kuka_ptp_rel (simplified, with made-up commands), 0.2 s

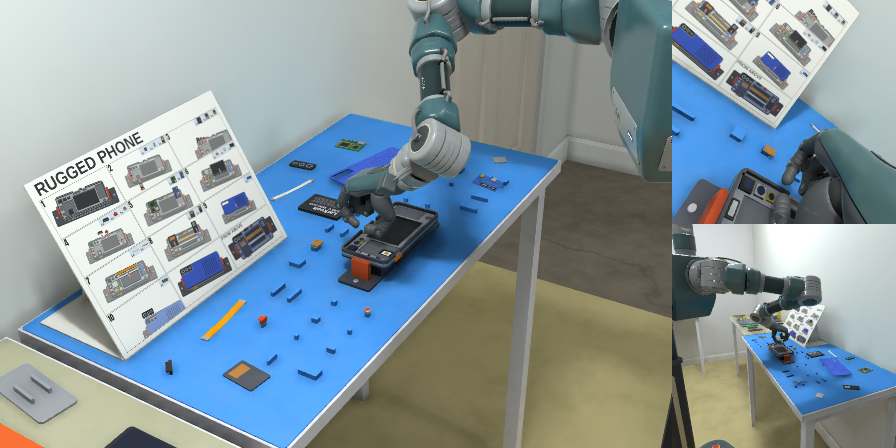R joints 80 40 -114 124 29 -98 129, 462 -136 54, 12 -8 -99, 81 -56 15, 3, tips 17 34 106, 18 59 108, 7 44 66, -10 42 58, -22 41 52. Torso joints 702. Base. Camera 422 1121 799, 6 -86 -50, -100 -5 -3

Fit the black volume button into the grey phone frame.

GRIP(2.5)
SET_middle({middle_x 0.0, middle_y 0.6, middle_z 2.4})
SET_ring({ring_x 0.1, ring_y -1.0, ring_z 4.1})
SET_little({little_x -0.2, little_y -0.9, little_z 2.8})
